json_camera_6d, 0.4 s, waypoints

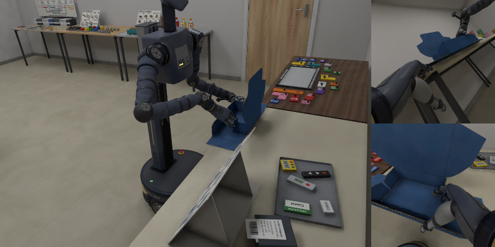R 225 -24 1550, 27 44 85, 86 28 -42, 88, tips 16 -9 124, 22 94 126, 11 95 125, -18 101 120, -28 91 108. L 369 -95 1930, 25 83 -51, -7 54 84, 96, tips 15 12 123, 21 -102 125, 4 -106 126, -13 -107 122, -28 -105 102. Base. Camera 1543, -6 -88 -48
{"right": {"position": [0.225, -0.024, 1.550], "rotation": [0.424, -0.852, 0.307, 0.863, 0.279, -0.421], "gripper": 0.088, "thumb": [0.016, -0.009, 0.124], "index": [0.022, 0.094, 0.126], "middle": [0.011, 0.095, 0.125], "ring": [-0.018, 0.101, 0.120], "little": [-0.028, 0.091, 0.108]}, "left": {"position": [0.369, -0.095, 1.930], "rotation": [-0.966, 0.175, -0.189, -0.067, 0.535, 0.842], "gripper": 0.096, "thumb": [0.015, 0.012, 0.123], "index": [0.021, -0.102, 0.125], "middle": [0.004, -0.106, 0.126], "ring": [-0.013, -0.107, 0.122], "little": [-0.028, -0.105, 0.102]}, "base": [0.000, 0.000, 0.000]}

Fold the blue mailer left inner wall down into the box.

{"right": {"position": [0.224, -0.013, 1.558], "rotation": [0.450, -0.848, 0.280, 0.859, 0.326, -0.394], "gripper": 0.086, "thumb": [0.015, -0.007, 0.125], "index": [0.021, 0.094, 0.125], "middle": [0.004, 0.095, 0.125], "ring": [-0.012, 0.090, 0.122], "little": [-0.028, 0.092, 0.108]}, "left": {"position": [0.370, -0.136, 1.885], "rotation": [-0.971, 0.166, -0.173, -0.059, 0.534, 0.843], "gripper": 0.096, "thumb": [0.015, 0.012, 0.123], "index": [0.021, -0.105, 0.125], "middle": [0.004, -0.106, 0.126], "ring": [-0.013, -0.106, 0.121], "little": [-0.028, -0.104, 0.102]}, "base": [0.000, 0.000, 0.000]}
